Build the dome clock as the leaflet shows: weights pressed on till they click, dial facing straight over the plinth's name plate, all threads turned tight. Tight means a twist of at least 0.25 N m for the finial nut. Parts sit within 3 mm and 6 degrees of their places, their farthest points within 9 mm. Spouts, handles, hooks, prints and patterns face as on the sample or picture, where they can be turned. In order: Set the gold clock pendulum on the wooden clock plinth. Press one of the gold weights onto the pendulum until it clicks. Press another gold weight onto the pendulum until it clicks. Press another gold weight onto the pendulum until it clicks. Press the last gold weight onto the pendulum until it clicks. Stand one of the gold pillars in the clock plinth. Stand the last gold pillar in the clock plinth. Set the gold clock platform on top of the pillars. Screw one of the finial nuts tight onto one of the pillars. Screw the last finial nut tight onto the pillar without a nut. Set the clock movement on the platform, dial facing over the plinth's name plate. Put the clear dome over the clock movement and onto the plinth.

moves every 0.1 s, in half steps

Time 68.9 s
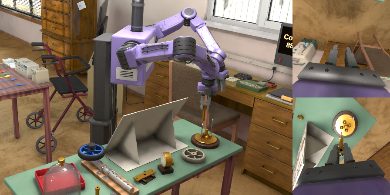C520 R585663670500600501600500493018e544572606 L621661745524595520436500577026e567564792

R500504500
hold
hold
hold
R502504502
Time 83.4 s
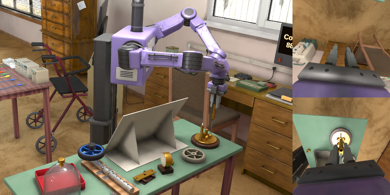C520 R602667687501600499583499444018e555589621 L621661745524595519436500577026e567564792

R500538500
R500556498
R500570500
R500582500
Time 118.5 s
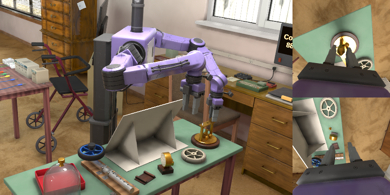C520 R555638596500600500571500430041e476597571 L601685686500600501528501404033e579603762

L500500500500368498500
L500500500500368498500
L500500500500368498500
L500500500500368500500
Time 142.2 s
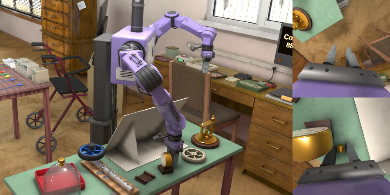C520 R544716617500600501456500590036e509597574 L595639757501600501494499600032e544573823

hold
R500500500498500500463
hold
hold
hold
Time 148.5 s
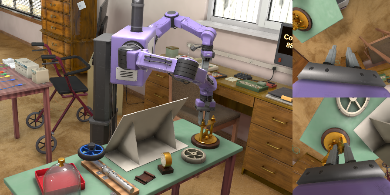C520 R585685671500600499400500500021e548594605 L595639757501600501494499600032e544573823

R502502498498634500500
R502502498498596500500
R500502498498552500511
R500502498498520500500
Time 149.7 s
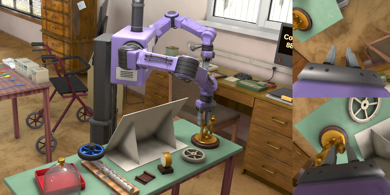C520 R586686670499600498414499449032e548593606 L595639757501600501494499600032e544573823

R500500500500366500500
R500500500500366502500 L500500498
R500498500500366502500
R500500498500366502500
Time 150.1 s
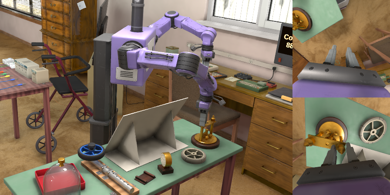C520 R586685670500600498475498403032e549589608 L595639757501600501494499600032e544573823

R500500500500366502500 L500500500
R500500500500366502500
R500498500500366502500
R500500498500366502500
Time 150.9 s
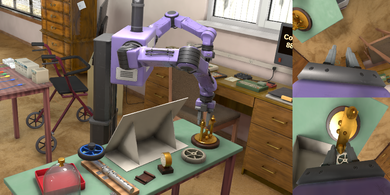C520 R586686670501600499597499476032e550584611 L595639757501600501494499600032e544573823

R500500500500366500500
R498500500500366502500
R498500500500366502500
R500498500500366502500
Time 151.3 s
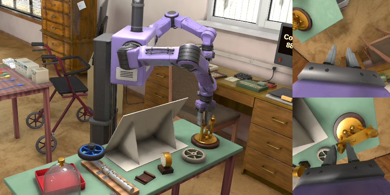C520 R586685670501600499586500552032e550582612 L595639757501600501494499600032e544573823

R500500500500366502500
R500500500500366502500
R500500500500372502500
R500500500500410502500
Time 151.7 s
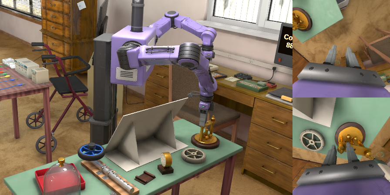C520 R586686670500600500526500596032e550581613 L595639757501600501494499600032e544573823

R500500500500452500500
hold
R500500500500496500480
hold
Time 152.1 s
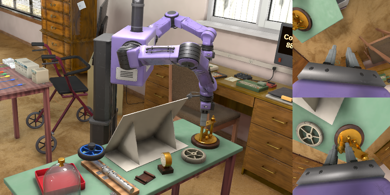C520 R586686670500600500513500599022e551580613 L595639757501600501494499600032e544573823

hold
hold
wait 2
R500500500500544500500
R500500500500588500500
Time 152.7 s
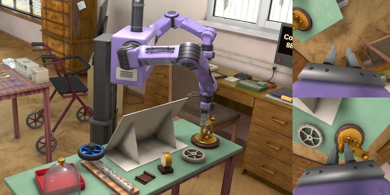C520 R586686670500600500525500597021e551580613 L595639757501600501494499600032e544573823

R500500500500620498500
R500500500500630498500
R500500500500632498500
R500500502500634498500
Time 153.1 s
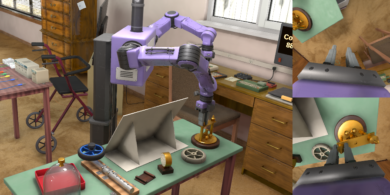C520 R586686670500600500585500553021e550582612 L595639757501600501494499600032e544573823

R502500502500634498500 L500500502
R502498502498634498500e500506498
R502498502498634498500
R502498502498632496500
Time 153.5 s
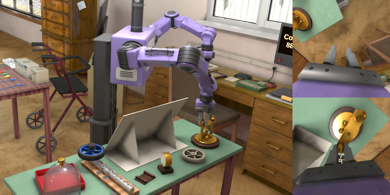C520 R585686670500600500597500478021e550584611 L595639757501600501494499600032e544573823

R504498502498632496500
R504498502498634496500
R504498502498634496500
R504498502498634498500
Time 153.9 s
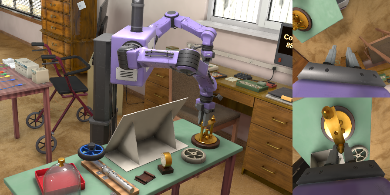C520 R585686670500600500553500415021e550586609 L595639757501600501494499600032e544573823

R502498502496634498500
R504498500496634498500
R502498500496634498500
R502498500496634498500 L500500500
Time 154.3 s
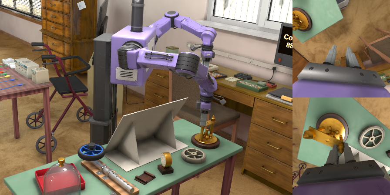C520 R586686670500600500478500402021e549589608 L595639757501600501494499600032e544573823

R502498500496634498500
R502498500496634498500
R500498498496634498500
R500498498498634500500e498514496
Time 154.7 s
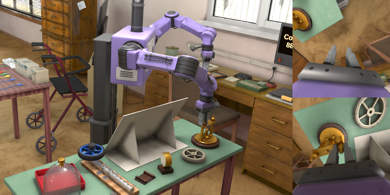C520 R586686670500600499416499446021e548592606 L595639757501600501494499600032e544573823

R500498498498634500500
R500498498498634500500
R500498498498634498500
R498498498498626498500
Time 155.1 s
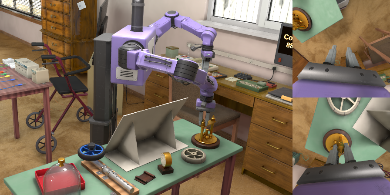C520 R586686671499600500402499522021e548595605 L595639757501600501494499600032e544573823

R498498498498590500500
R498498498498550500511
R498498498498520500500
R498498500498500500500
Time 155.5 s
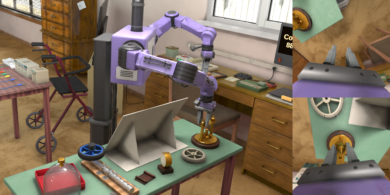C520 R586685670499600499414500551032e547597604 L595639757501600501494499600032e544573823

R500500500500460500500
R500500500500416500500
R500500500500384502500
R498500502500370502500
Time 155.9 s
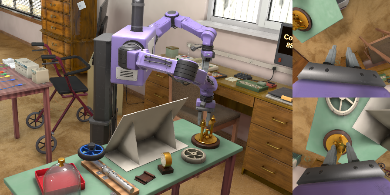C520 R586686670499600499400499506032e548595605 L595639757501600501494499600032e545573823

R500500502500366502500
R500500500500366502500
R502500498500366500500
R500500500500366500500
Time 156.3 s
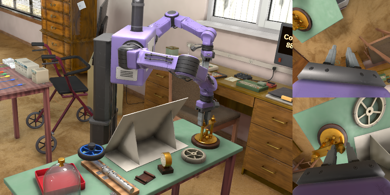C520 R586686670500600498425499433032e549592607 L595639757501600501494499600032e544573823

R500498500500366502500
R498498500500366502500
R500498498500366502500
R500500500500366502500
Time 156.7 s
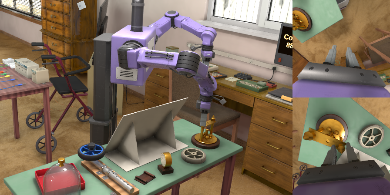C520 R586685670500600498495498400032e549588608 L595639757501600501494499600032e544573823

R500500500500366502500
R500500500500366502500
R500500500500366502500
R500500500502366502500
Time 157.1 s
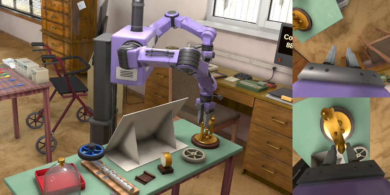C520 R586685670501600498567498426032e550585610 L595639757501600501494499600032e544573823

R500500500500366502500
R500500500500366502500
R500498500500364500500
R500498500502366502500
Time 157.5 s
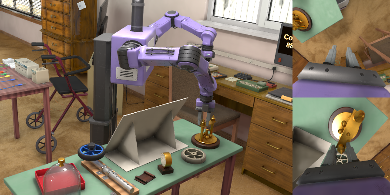C520 R586685670501600499600499495032e550583611 L595639757501600501494499600032e544573823

R498500500500366502500
R500500500500366502500
R500500500500366502500
R500500500500366502500
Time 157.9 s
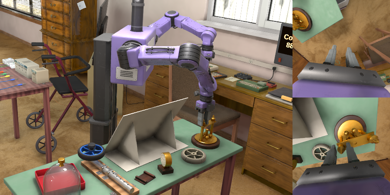C520 R586685670500600499574500567032e550581612 L595639757501600501494499600032e544573823

R500500500500366502500
R498500500500372502500
R500500500500408502500
hold
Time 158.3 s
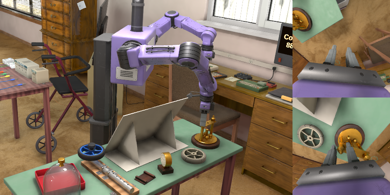C520 R586686670500600499517501599032e551580613 L595639757501600501494499600032e544573823

hold
R500500500500496500480
hold
hold
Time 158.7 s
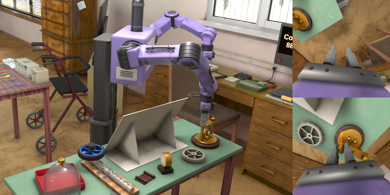C520 R586686670500600499513501599021e551580614 L595639757501600501494499600032e544573823

hold
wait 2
R500500502500544498500
R500500502500588498500
R500500502500620498500
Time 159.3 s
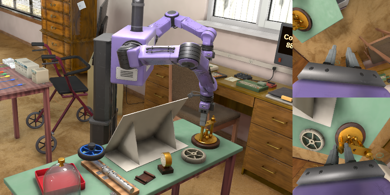C520 R586686670499600499541501591021e551580613 L595639757501600501494499600032e544573823

R500498502500630498500
R500498502500634496500
R500498500500636496500
R500498500498636496500
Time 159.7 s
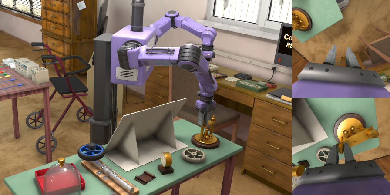C520 R586686670500600500593501536021e550582612 L595639757501600501494499600032e544573823

R500498500498634496500
R500498500498634496500e500504500
R500498500498634496500
R500498500498634496500
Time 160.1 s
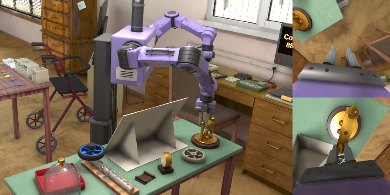C520 R586686670500600499591500459021e550584611 L595639757501600501494499600032e544573823

R500498500498634496500
R500498500498634496500
R500498500498634496500
R500498500496634496500
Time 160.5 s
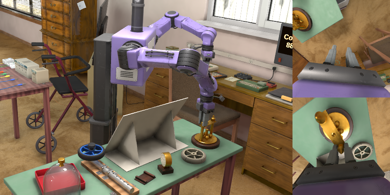C520 R586686670500600500536500407021e550586609 L595639757501600501494499600032e544573823

R500498500496634498500
R500498500496634498500
R500498500496634498500
R500498500496634498500
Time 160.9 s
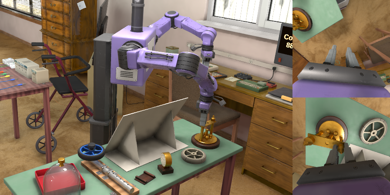C520 R586686670500600500459500409021e549589608 L595639757501600501494499600032e544573823

R500498500496634498500
R498498500496634498500
R498498500498634500500
R498498500498634500500
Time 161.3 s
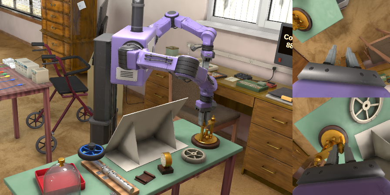C520 R586686670500600499407499464021e548592606 L595639757501600501494499600032e544573823

R498498500498634500500
R498498500498634500500
R498498500498626500500
R498498500498590500500
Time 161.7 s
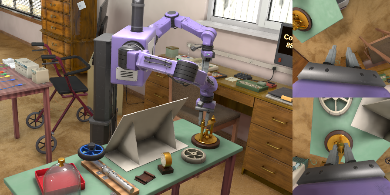C520 R586686670499600499407499538021e547596604 L595639757501600501494499600032e544573823

R500498500498550500510
R500498500498520500500
R498498500498500500500
R498500500500460500500
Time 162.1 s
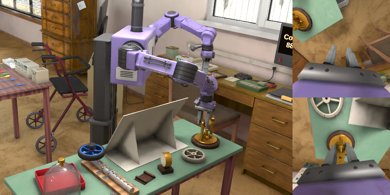C520 R586685670499600499413500549031e547597604 L595639757501600501494499600032e544573823

R500500500500416500500
R500500500500384502500
R500500500500370502500
R500500500500366502500
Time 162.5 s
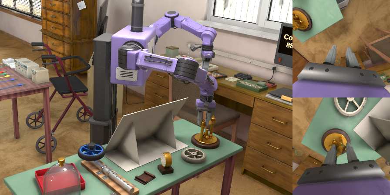C520 R586686670499600499401499486031e548594606 L595639757501600501494499600032e544573823

R500500500500366502500
R500500498500366502500
R500500498500366500500
R500498500500366502500
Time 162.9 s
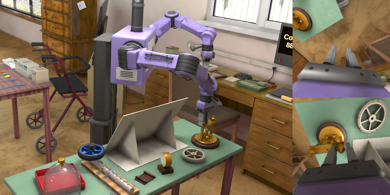C520 R586686670500600498440498420031e549591607 L595639757501600501494499600032e544573823

R500498500500366502500
R500498500500366502500
R500500500500366502500
R500500500502366502500
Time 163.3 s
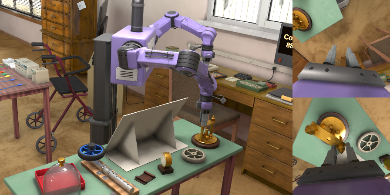C520 R586685670500600498514498401031e550587609 L595639757501600501494499600032e544573823

R500500500502366502500
R500500500500366502500
R500500500500366500500
R500500500500366502500
